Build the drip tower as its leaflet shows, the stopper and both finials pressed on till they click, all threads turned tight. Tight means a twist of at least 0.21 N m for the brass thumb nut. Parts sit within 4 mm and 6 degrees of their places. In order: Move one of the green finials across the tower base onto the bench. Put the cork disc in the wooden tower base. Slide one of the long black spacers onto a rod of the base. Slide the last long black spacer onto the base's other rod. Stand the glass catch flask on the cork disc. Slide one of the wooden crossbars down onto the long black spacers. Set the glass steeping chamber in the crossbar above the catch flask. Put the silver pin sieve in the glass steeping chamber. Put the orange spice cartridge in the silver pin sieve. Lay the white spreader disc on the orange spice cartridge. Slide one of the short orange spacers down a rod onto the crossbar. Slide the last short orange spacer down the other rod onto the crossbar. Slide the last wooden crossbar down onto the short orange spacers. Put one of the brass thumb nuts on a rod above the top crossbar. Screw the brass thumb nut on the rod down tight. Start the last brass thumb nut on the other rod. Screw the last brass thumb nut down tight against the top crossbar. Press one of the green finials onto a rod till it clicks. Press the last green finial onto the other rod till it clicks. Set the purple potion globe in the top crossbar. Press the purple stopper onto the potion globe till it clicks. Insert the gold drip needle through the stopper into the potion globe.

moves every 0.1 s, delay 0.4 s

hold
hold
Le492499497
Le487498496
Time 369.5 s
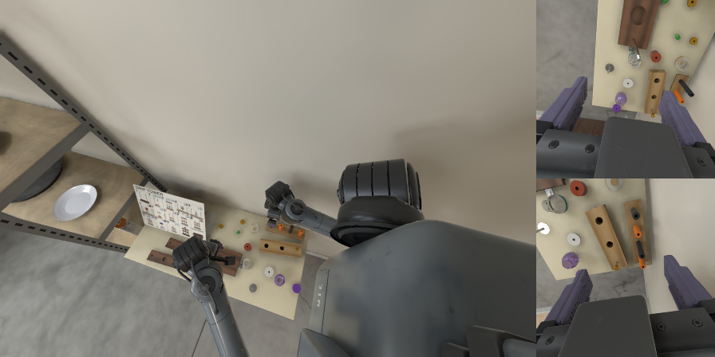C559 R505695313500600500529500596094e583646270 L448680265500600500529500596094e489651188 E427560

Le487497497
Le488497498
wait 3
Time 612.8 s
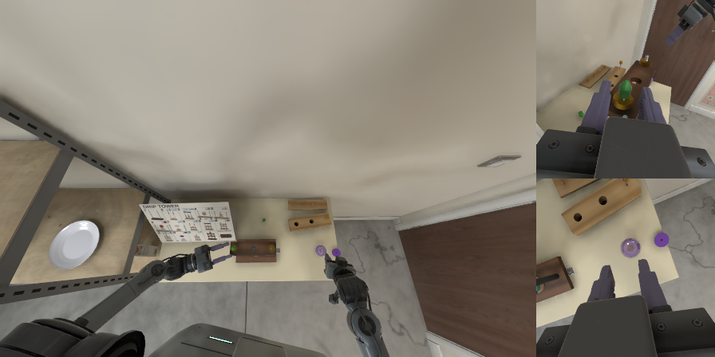C567 R567711251508591541598500482033e577636142 L459706258594510533533502406038e377631196 E511566

L497502520513502513500
L499503520513502513500
L501504521512503513500
L503506520512504513500
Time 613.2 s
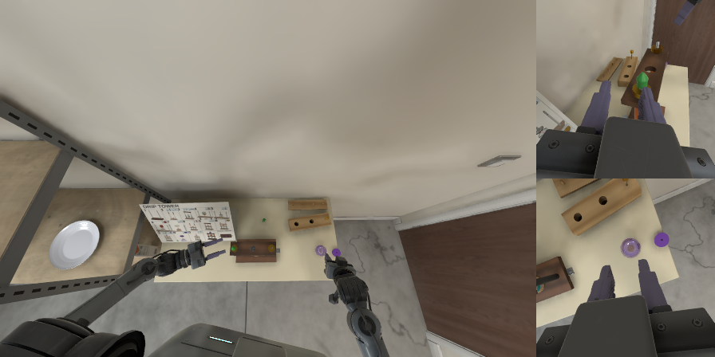C567 R567711251508591541598500482033e577636142 L453705264592522534528527408038e371625198 E511566

L506508519512504514500
L507509518512505514500
L508510517511505513500
L509510516511505513500
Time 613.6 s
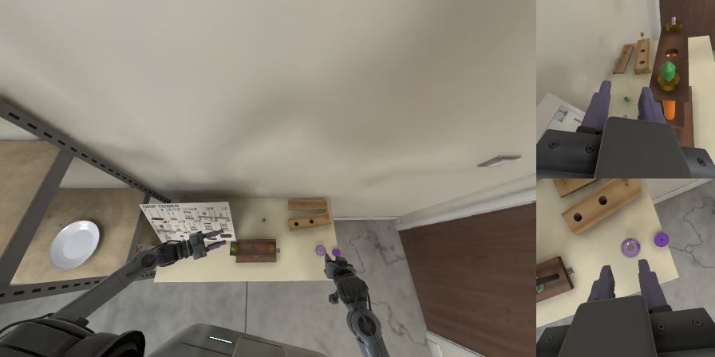C567 R567711251508591541598500482033e577636142 L454707272588532535518546413038e369625201 E511566

L511511514511506513500
L512512513511507514500
L512513512511507514500
L512513510510507513500
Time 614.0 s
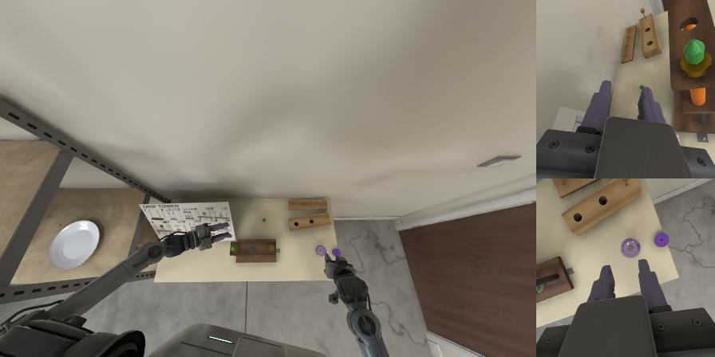C567 R567711251508591541598500482033e577636142 L457711281582545535498564423038e370628209 E511566

L512513510510508513500
L513513509510508513500
L514514508509508513500
L514514506509509514500
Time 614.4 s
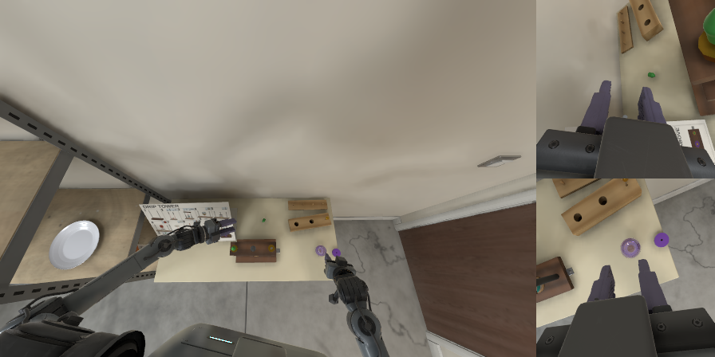C567 R567711251508591541598500482033e577636142 L462716286577554535479573435038e373631213 E511566

L513514507509510514500
L513514506508510513500
L514514505508510513500
L514515504508510513500
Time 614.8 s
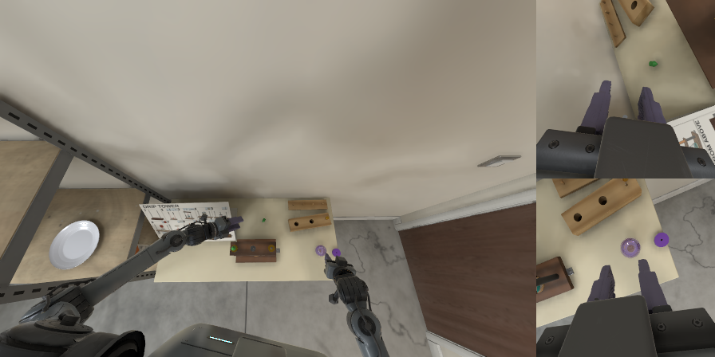C567 R567711251508591541598500482033e577636142 L468722289569563534457575449038e377635218 E511566

L513515504507511513500
L512515505507511513500
L512516505507511513500
L513516503506512513500
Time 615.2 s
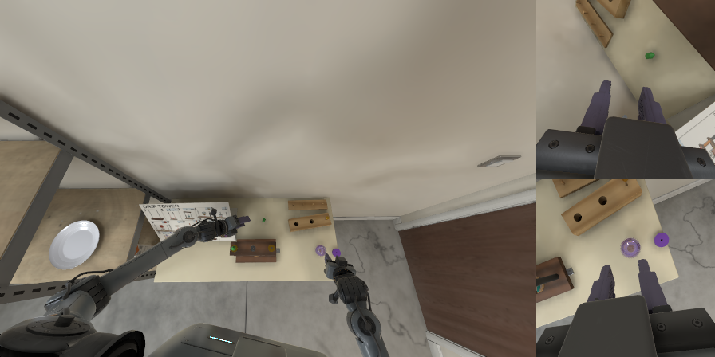C567 R567711251508591541598500482033e577636142 L475730292560573533433568470038e384640226 E511566

L513516503505512512500
L511516503505512512500
L511517503505512513500
L511517503505513513500
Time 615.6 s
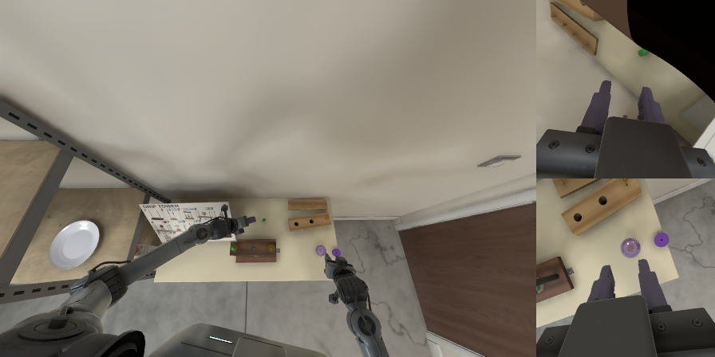C567 R567711251508591541598500482033e577636142 L480737294550581531417555490038e391644232 E511566

L511517503504513512500
L509517503503513512500
L508518503503514512500
L508518503503514512500
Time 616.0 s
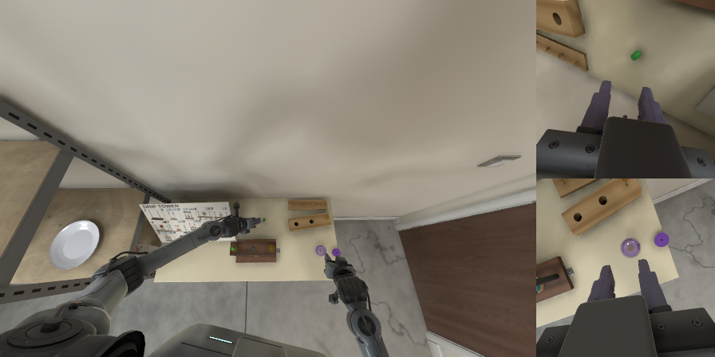C567 R567711251508591541598500482033e577636142 L485744295540587529408538510038e400647239 E511566

L507519503502514512500
L506519503501514512500
L505519503501514511500
L504519503501513510500
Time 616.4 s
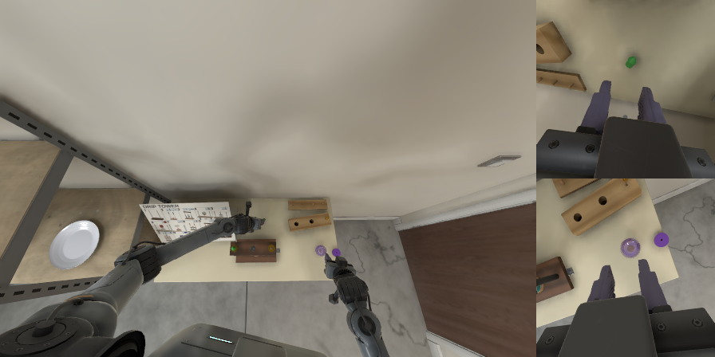C567 R567711251508591541598500482033e577636142 L489751297530592526407523529038e408648244 E511566

L502516503501511509500
L501509502500507506500
hold
hold
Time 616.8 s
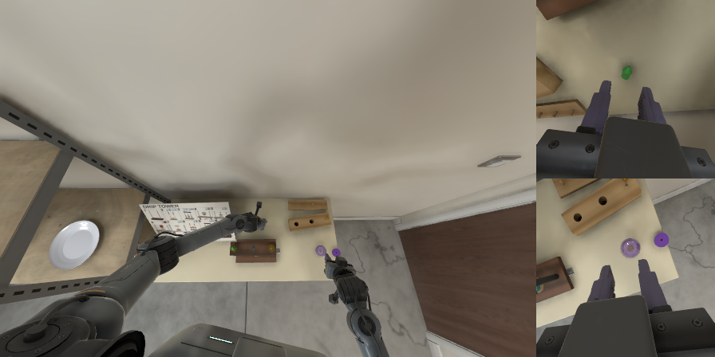C567 R567711251508591541598500482033e577636142 L491761298518596522414504550038e423648253 E511566

hold
L502509501
L503518503
L505521504
